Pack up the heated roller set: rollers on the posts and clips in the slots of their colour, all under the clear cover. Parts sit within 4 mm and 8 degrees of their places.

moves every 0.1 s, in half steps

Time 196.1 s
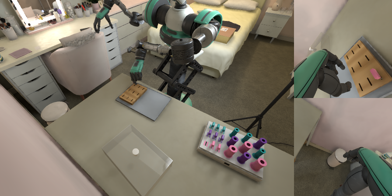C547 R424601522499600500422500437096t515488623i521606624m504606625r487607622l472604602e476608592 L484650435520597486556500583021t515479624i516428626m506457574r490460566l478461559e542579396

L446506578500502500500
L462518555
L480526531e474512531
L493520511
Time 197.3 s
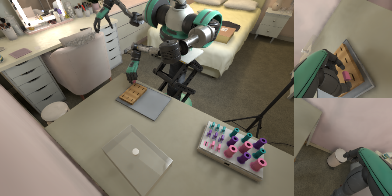C547 R424601522500600500422500437096t515488623i521606624m504606625r487607622l472604602e476608592 L477660446520597486557500582021t515479624i516428626m506457574r490460566l478461559e530586408

L500504500
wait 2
Lt500494500i499505500
hold
Li500506500
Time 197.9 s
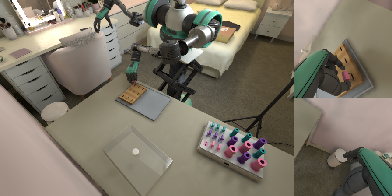C547 R424601522499600500422500437096t515488623i521606624m504606625r487607622l472604602e476608592 L477661446520597486557500582015t515475625i515432626m506457574r490460566l478461559e530586408

Lt500495500i501506500
Lt500496500i501506500
Lt500499500i500502500
Lt500495498i500506498
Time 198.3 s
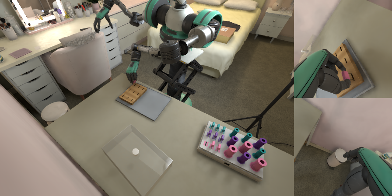C547 R425601522499600500422500437096t515488623i521606624m504606625r487607622l472604602e476608592 L477660446520597486557500582011t515472625i516435626m506456574r490460566l478461559e530586408

Lt501489497i501511496m500500497r500500497l501500497
Lt501485495i502515495
Lt501485496i502513496m500500497r500500497
L502488499i502513496m500500497r500500497l501500498
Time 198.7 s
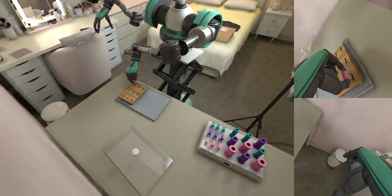C547 R424601522499600500422500437096t515488623i521606624m504606625r487607622l472604602e476608592 L477660446520597486557500582010t515471624i515437625m506456571r490460563l479461557e530586408

L500464500m500500497l500500498
L507450489m500500497r500500497l500500498
L521450473m500500497r500500497l500500498
L538462451e541468455
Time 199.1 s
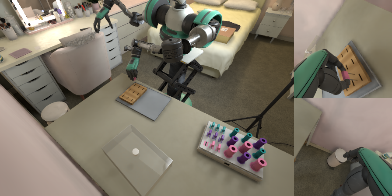C547 R424601522500600500422500437096t515488623i521606624m504606625r487607622l472604602e476608592 L479652443520597486557500582010t515472624i515437625m506456568r490460560l479461554e533582404

L554478430m500500497r500499497l500499498e562470440
L564490414500498500500e579478435
L568494411m500500497e591482435
L568494413m500499498r499499499l500499499e596484444
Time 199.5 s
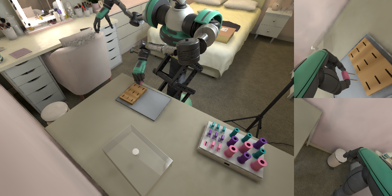C547 R424601522500600500422500437096t515488623i521606624m504606625r487607622l472604602e476608592 L490648428519597486556501583010t515472624i515437625m506456565r491459557l479460552e550577391

L568494413499498498500e602486451
L566496414e607490460
L566496414r500499499l500499499e614490469
L569494415500498500500e622492476
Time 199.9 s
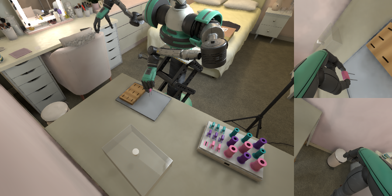C547 R424601522500600500422500437096t515488623i521606624m504606625r487607622l472604602e476608592 L506647407519597487555500583010t515471624i515437625m506455563r490458556l478459551e574574381

L571494414e628498487
L571494414e627506500
L571494414e627510513
L571496416500498500500
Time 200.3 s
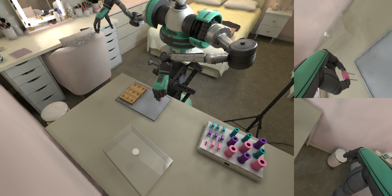C547 R425601522500600500422500437096t515488623i521606624m504606625r487607622l472604602e476609592 L520646390519597487555501584010t515471624i515437625m506455563r490458556l478458551e602575381

L571494416
L571496416500498500500
L571494416
L572494418
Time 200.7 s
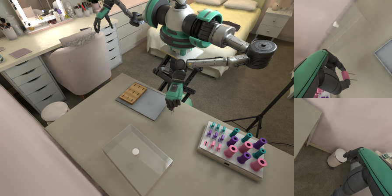C547 R425601522500600500422500437096t515488623i521606624m504606625r487607622l472604602e476608592 L537645369519597487554500584010t515471624i515437625m506455563r490458556l478458551e626581390

L574496418500498500500
L574496418
L574494420
L574494420498498501500e540520543
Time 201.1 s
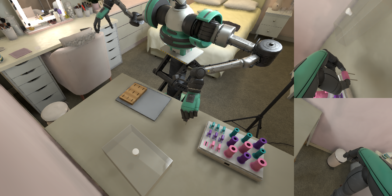C547 R425601522500600500422500437096t515488623i521606624m504606625r487607622l472604602e476608592 L553644351519597488553500585010t515471624i515437625m506455563r490458556l478458551e639585401

L574494420e532520537
L570496421e522512527
L568502426e513506517
L554512442500498500500e507508510
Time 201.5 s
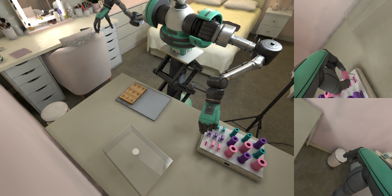C547 R425601522499600500422500437096t515488623i521606624m504606625r487607622l472604602e476608592 L569644334519597487553501585010t515471624i515437625m506455563r490458556l478458551e644588407

L532526466e503502503
L513528486
L505518496
L500504500
